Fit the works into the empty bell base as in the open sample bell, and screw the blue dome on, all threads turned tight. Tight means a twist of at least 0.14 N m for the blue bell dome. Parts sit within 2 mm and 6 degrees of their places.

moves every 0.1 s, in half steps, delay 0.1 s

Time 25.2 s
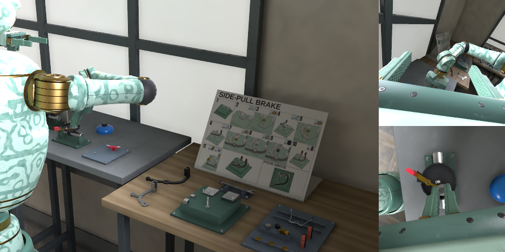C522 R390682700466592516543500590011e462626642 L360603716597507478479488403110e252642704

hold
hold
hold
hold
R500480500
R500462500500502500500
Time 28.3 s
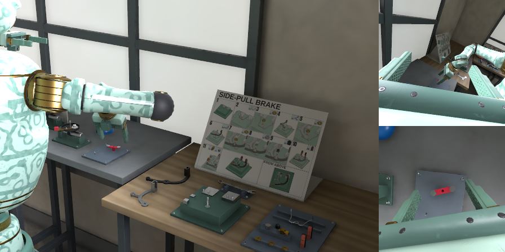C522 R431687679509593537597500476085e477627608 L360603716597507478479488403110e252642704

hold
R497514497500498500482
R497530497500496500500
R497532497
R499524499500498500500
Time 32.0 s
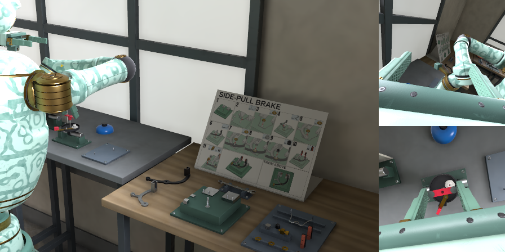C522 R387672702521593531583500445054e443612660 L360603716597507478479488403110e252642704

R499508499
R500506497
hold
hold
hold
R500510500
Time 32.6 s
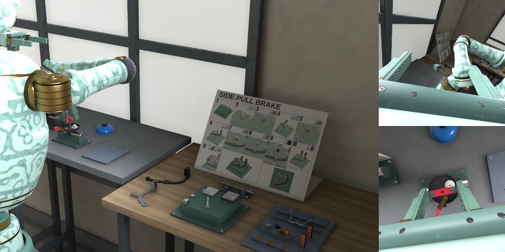C522 R387674702521593531583500445054e443613660 L360603716597507478479488403110e252642704

R500520500e499502501
R500522500e493496504
R500516500e499496501
R500512500
R501510499
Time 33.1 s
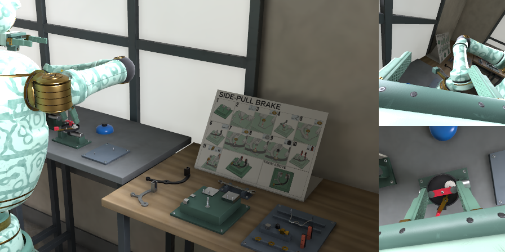C522 R387678702521593531584500445054e443613661 L360603716597507478479488403110e252642704

R501506499
R500502500500500500510
R500500500500500500508
hold
hold
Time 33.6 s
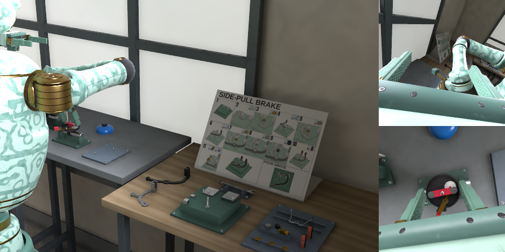C522 R387680702520593531583500445062e443614661 L360603716597507478479488403110e252642704

hold
hold
R500480497
R500462500499498499500
R504460504494488497500
R508468509490476495500
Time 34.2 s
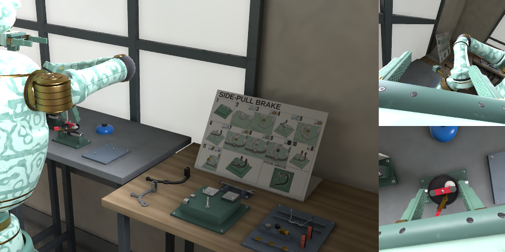C522 R387674702520593530586498448062e443610660 L360603716597507478479488403110e252642704

R516478515487470495500
R520488519487468495500
R523494522489466497500
R523498522489466497500
R523500522489466497500
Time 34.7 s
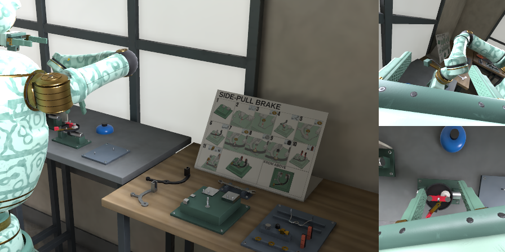C522 R392671707516595525596490474062e445606659 L360603716597507478479488403110e252642704

R523502522489468497500
R523504522489468497500
R523504522490466495500
R523506522492466497500
R522506524490466498500
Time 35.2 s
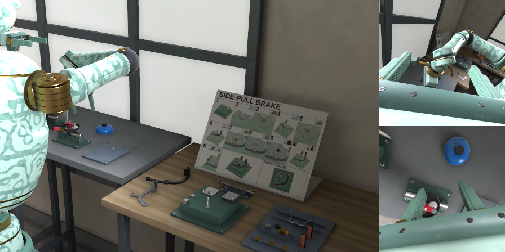C522 R399672714513597519599485507062e446605658 L360603716597507478479488403110e252642704

R522508524489466500500
R522508521492466500500
R522510521492466500500
R522510521492466500500
R522512521493466501500
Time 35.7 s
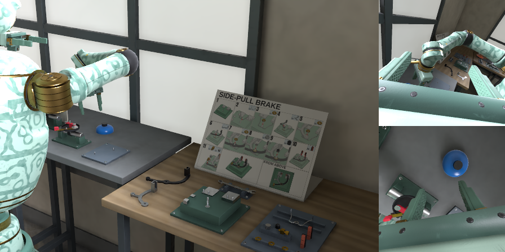C522 R405675720509599513591487539062e446606658 L360603716597507478479488403110e252642704

R522512521493466501500
R520514519493466501500
R520514519493466501500
R520516519493466501500
R518518519494464503500
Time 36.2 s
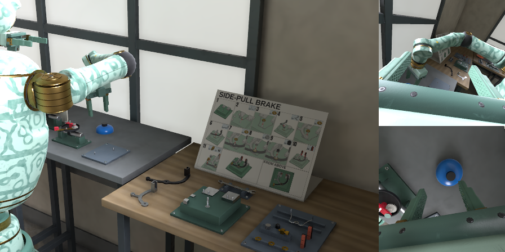C522 R411679726504600507574492567062e444608660 L360603716597507478479488403110e252642704

R516522518494464503500
R516524515494466503500
R511522509494470503500
R507520505496476501500
R501512501499486501500
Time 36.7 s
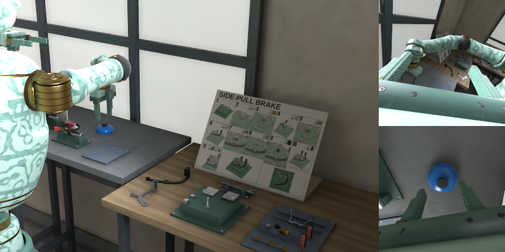C522 R415685730501600500550499587062e439613663 L360603716597507478479488403110e252642704

hold
hold
hold
R501514499500502500472
R501530499
R501532499
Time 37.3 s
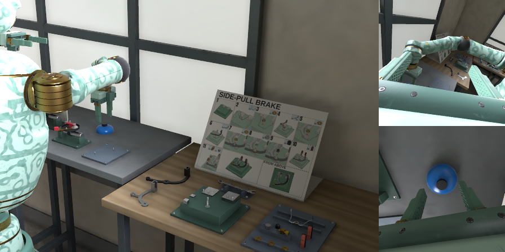C522 R415687730500600500547500588060e438614663 L360603716597507478479488403110e252642704

R501524499
R499512499
hold
R500498500
R500500500500500500476
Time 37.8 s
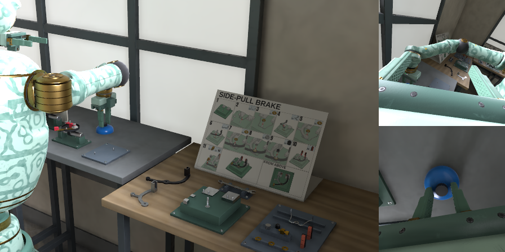C522 R415693730500600500547500588034e437618664 L360603716597507478479488403110e252642704

hold
hold
hold
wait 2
R495476494501490499500
R489452488501482499500
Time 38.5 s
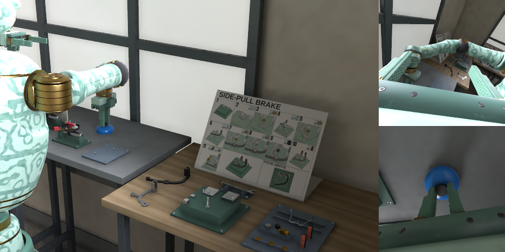C522 R415692730500600500546500589021e438616663 L360603716597507478479488403110e252642704

R478436476500474500500
R466434463499466501500
R458436457500462500500
R455440454500462500500
R454444453499462501500
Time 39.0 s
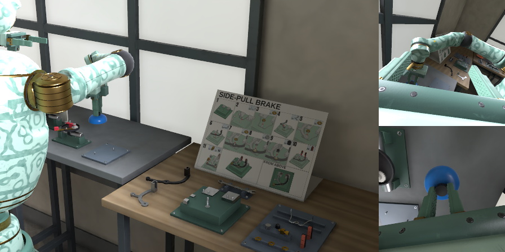C522 R408677723501600501522499598021e442606660 L360603716597507478479488403110e252642704

R451448450499460501500
R448454447499460501500
R446460444500462500500
R444474445500464500500
R447492448497466500500
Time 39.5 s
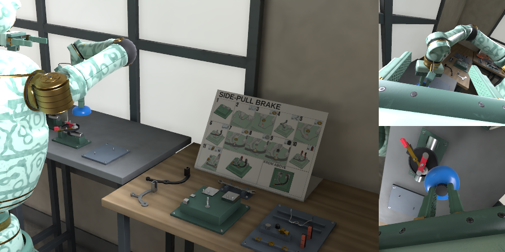C522 R395665709500600501486499599021e445596657 L360603716597507478479488403110e252642704

R463518463497470500500
R481538479500476500500
R492542491
R497534497
R499518499
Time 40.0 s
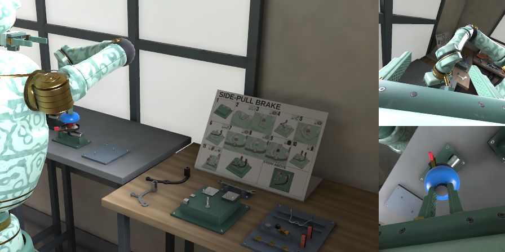C522 R387670701500600500463500593021e443598659 L360603716597507478479488403110e252642704

hold
hold
hold
R503502500
R504506499
R503510497
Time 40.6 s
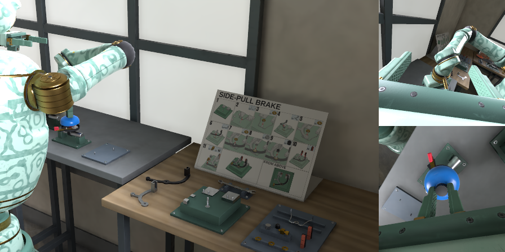C522 R387673701500600500463500593021e443600659 L360603716597507478479488403110e252642704

R501510499
R500508500
R501506499
hold
R501500499
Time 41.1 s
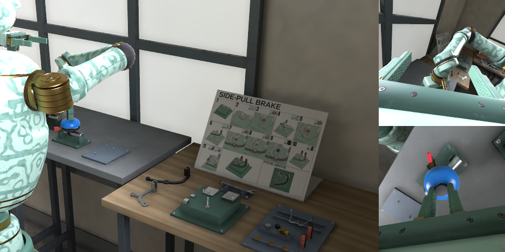C522 R387675701500600500463500593021e443601659 L360603716597507478479488403110e252642704

hold
hold
R501500499500544500500
R503500497499590501500
R503500497497608500500
R503500497497610500500
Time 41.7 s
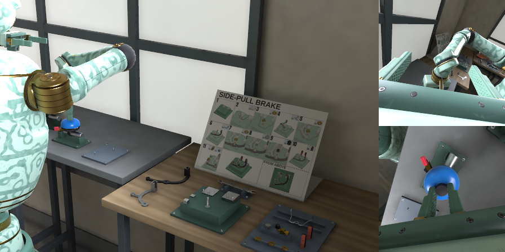C522 R387675701500600501505499600021e444603659 L360603716597507478479488403110e252642704

R503500497497610500500
R503500497497608500500
R503500497497608500500e503524500
R503500497497610500500
R503500497497610500500
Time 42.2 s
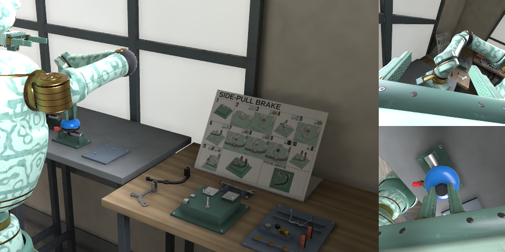C522 R386675701500600501583499556021e445607659 L359603716597507478479488403110e252642704

R503500497497608500500
R503500497497608500500
R503500497499610501500
R503502497499610501500
R503502497497610500500e501534499
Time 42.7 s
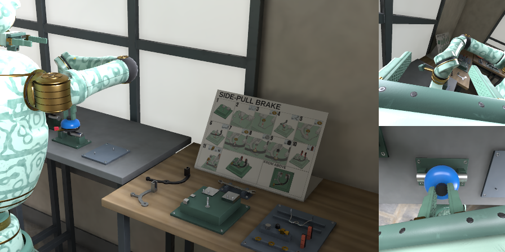C522 R386675701500600500591500458021e445613659 L359603716597507478479488403110e252642704

R504502499497608500500
R504502499497608500500
R504502499497610500500
R506502497497610500500
R506502497497608500500
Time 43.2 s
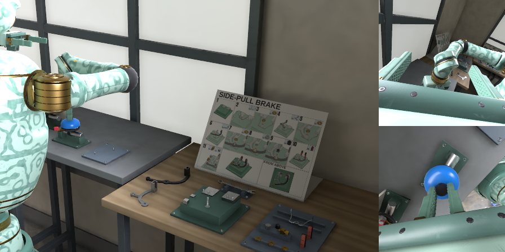C522 R386675701500600501511501401021e445621658 L359603716597507478479488403110e252642704

R506502497496602498500
R506502497496564498500
R506502497497522500500
hold
hold
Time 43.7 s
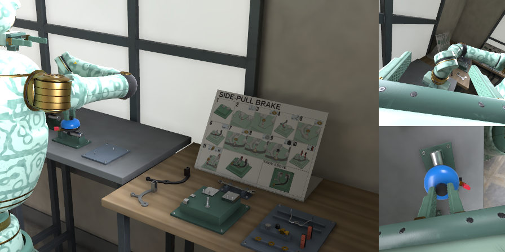C522 R386675701500600501445500416021e445626658 L359603716597506478479488403110e252642704

R506502497497500500510
R506502497497500500508
hold
R499498499500500500500
R499498499500476500500
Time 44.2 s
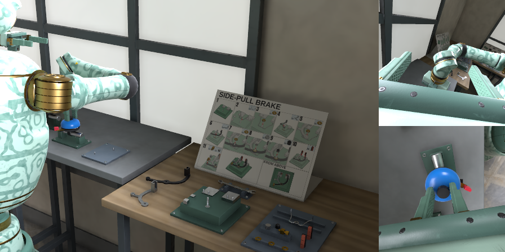C522 R387676701500600499445499417029e445626658 L360603716597507478479488403110e252642704

R499498499501430501500
R499498499503400500500
R499498499503392500500
R499498499500390500500
R500498500500390500500
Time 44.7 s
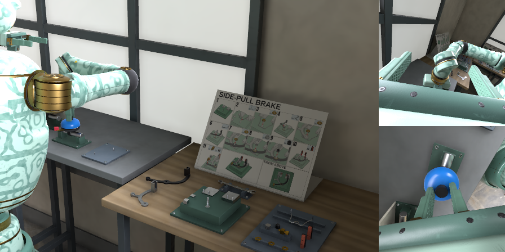C522 R386675701500600500506500400029e446621658 L360603716597507478479488403110e252642704

R500498500501390501500
R500498500501390501500
R501500499503392500500
R499500499503392500500
R499498499501390501500
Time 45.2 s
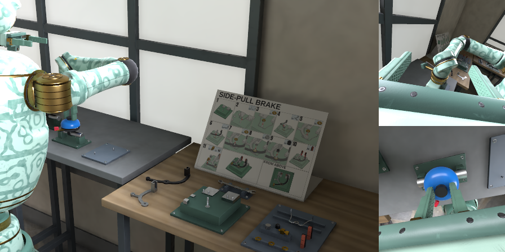C522 R387676701500600500589499455029e445613659 L360603716597507478479488403110e252642704

R499498499501390501500
R500498500501390501500
R500498500503390500500
R500498500503392500500
R499498499501392499500
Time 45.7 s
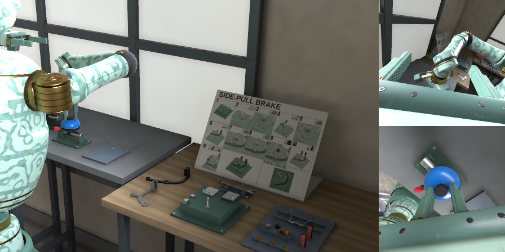C522 R387675701500600500584500555029e445607659 L360603716597507478479488403110e252642704

R499498499500390500500
R501498499501390501500
R501500499501390501500
R500498500503390500500
R499498499501390499500
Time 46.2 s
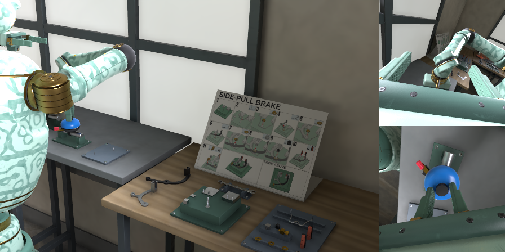C522 R387675701500600500485500599029e443601659 L360603716597507478479488403110e252642704

R499498499501390499500
R500500500500392500500
R500500500501392501500
R499498499501390501500
R500498497501390499500
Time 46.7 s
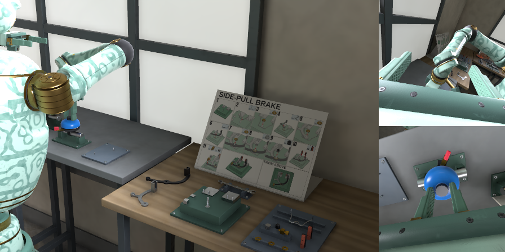C522 R387675701500600500412500547029e442598659 L360603716597507478479488403110e252642704

R500500500501416499500
R500500500500460500500
R500498500500490500500
hold
R499500499500500500481
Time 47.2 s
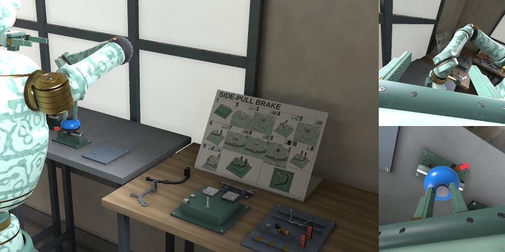C522 R387675701500600500401500489029e441596659 L360603716597507478479488403110e252642704

R500500497
hold
hold
R501500499500524500500
R501500499500568500500
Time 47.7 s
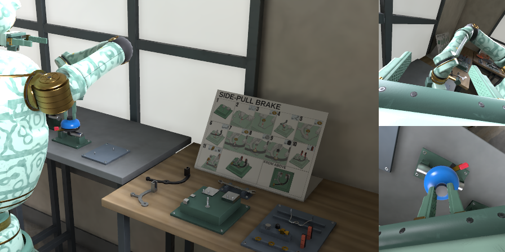C522 R387675701500600500400500491021e441596659 L360603716597507478479488403110e252642704

R501500499499598501500
R501500499497606500500e506518500
R501500499497606500500
R501500499499606501500
R501500499500606500500
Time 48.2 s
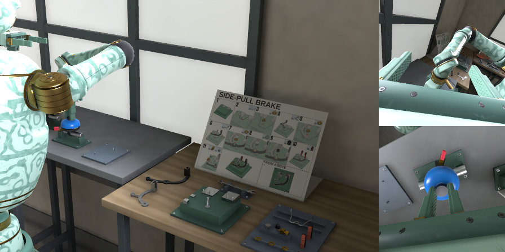C522 R387675701500600500432500574021e442599659 L360603716597507478479488403110e252642704

R501500499499606499500
R501500499497608500500
R501500499499608501500
R501500499500606500500
R501500499499606499500
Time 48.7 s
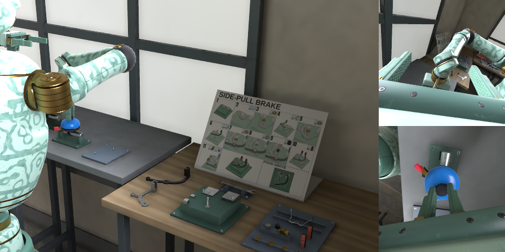C522 R387675701500600501536500593021e444604659 L360603716597507478479488403110e252642704

R501500499497606500500
R501500499497606500500e507528499
R503500500497606500500
R504500499499608501500
R504502499499608501500
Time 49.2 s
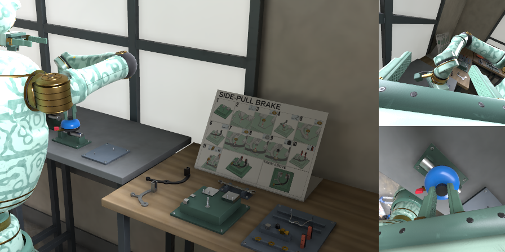C522 R386675701501600500596499529021e445608659 L359603716597507478479488403110e252642704

R504502499499606501500
R504502499499606501500
R504502499499608501500
R504502499499608501500
R504502499497606500500
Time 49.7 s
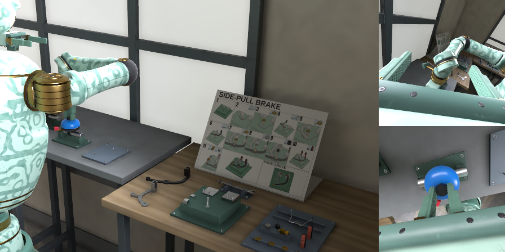C522 R386675701500600500568500427021e446616659 L359603716597507478479488403110e252642704

R506502497497606500500
R506502497499606499500
R506502497499608499500
R506502497499608499500
R506502497497606500500
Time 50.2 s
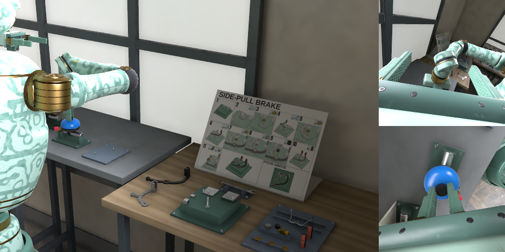C522 R386675701499600501484500401021e446622658 L359603716597506478479488403110e252642704

R506502497496606498500e493536495
R506502497496582498500
R506502497497540500500
hold
hold
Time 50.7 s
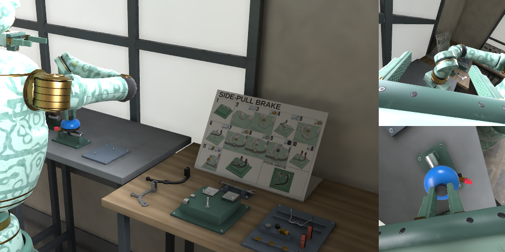C522 R386675701500600501426501433021e444628658 L359603716597506478479488403110e252642704

R507502496499500501510
R507502496499500501508
hold
hold
R497498500499492499500
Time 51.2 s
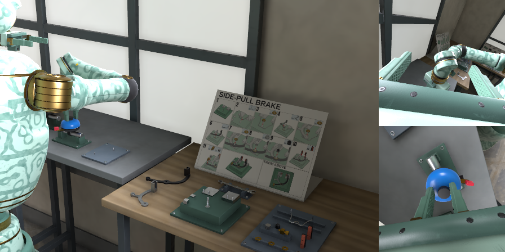C522 R387676701499600500426500433029e445629657 L360603716597507478479488403110e252642704

R497498500500456500500
R499498499501416501500
R499500499501396501500
R500498500501394499500
R500498500501394499500
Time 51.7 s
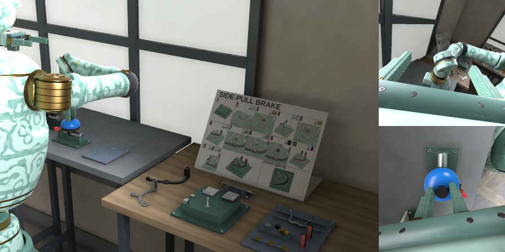C522 R387676701500600500479500402029e445624658 L360603716597507478479488403110e252642704

R499498499501394501500
R499498499501394501500
R500498500501394501500
R500498500501394501500
R499498499503394500500
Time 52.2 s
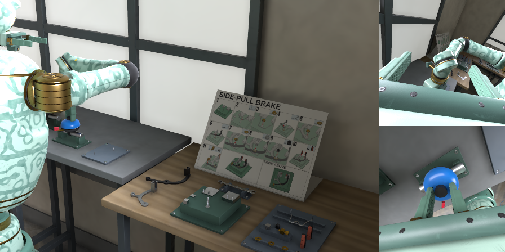C522 R387676701500600499578500438029e446615659 L360603716597507478479488403110e252642704

R499498499503394500500
R500498500500396500500
R500500500500396500500
R499500499503394500500
R499498499503394500500
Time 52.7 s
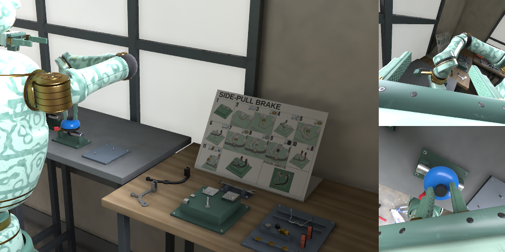C522 R387676701500600500597500523029e445609659 L360603716597507478479488403110e252642704

R500498500501394501500
R500498500501394501500
R501498499501394501500
R500498497501394499500
R499498499501394499500
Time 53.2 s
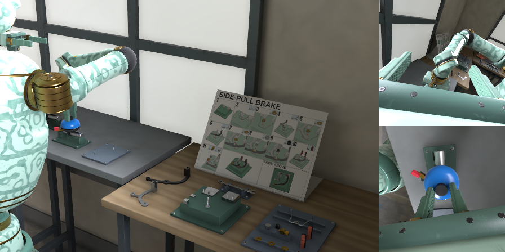C522 R387676701500600500533500594029e444604659 L360603716597507478479488403110e252642704

R500500500501394501500
R500500500501394501500
R500498500501396499500
R499498499501394499500
R499498499501394501500
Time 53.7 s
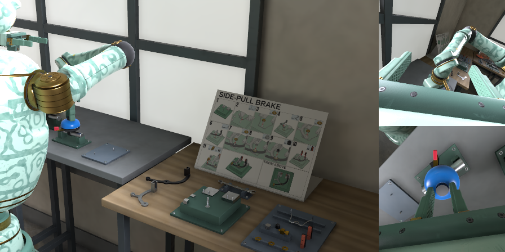C522 R387676701500600500438500579029e443599659 L360603716597507478479488403110e252642704

R500498500501394501500
R500500500501394499500
R499500499501402499500
R499498499500440500500
R501498499500478500500
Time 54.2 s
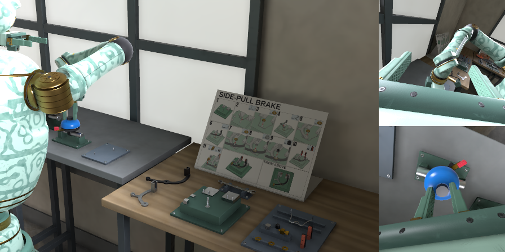C522 R387676701500600500400500497029e441596659 L360603716597507478479488403110e252642704

hold
R500500500500500500481
hold
hold
hold
R501500499500508500500
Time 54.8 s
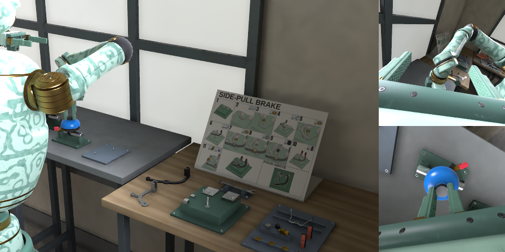C522 R387676701499600500400499492021e441596659 L360603716597507478479488403110e252642704

R501500499500546500500
R501500499499586499500
R501500499499604499500
R501500499497606500500
R501500499497606500500e506518500
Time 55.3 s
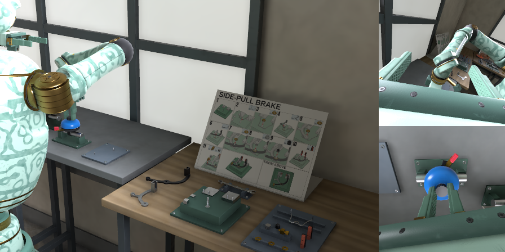C522 R387676701500600500410500544021e442597659 L360603716597507478479488403110e252642704

R503500497497608500500
R504500499500608500500
R504500499499606499500
R504500499497606500500
R504500499497606500500
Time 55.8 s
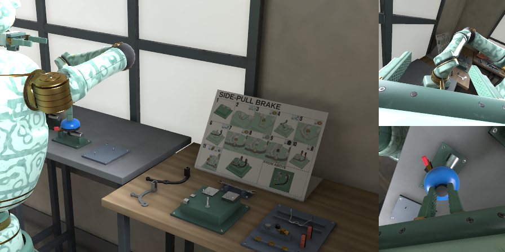C522 R386676701500600501490499599021e443602659 L359603716597507478479488403110e252642704

R504500499497608500500
R504500499497608500500
R504500499497606500500
R504500499497606500500e503522500
R504500499497608500500
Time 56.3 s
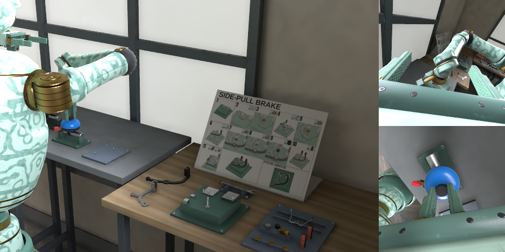C522 R386676701500600501579500562021e445606659 L359603716597507478479488403110e252642704

R504500499497608500500
R506500497497606500500
R506500497497606500500
R506500497497608500500
R506500497497608500500e501532499
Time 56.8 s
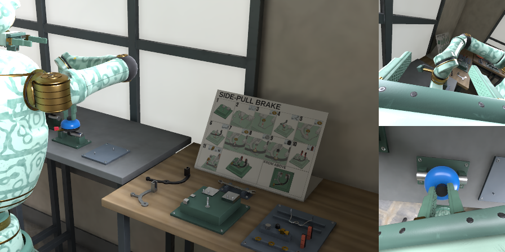C522 R386676701500600500594500466021e445612659 L359603716597506478479488403110e252642704

R506500497497606500500
R506500497497606500500
R506500497499608499500
R506500497499608499500
R506502497496606498500
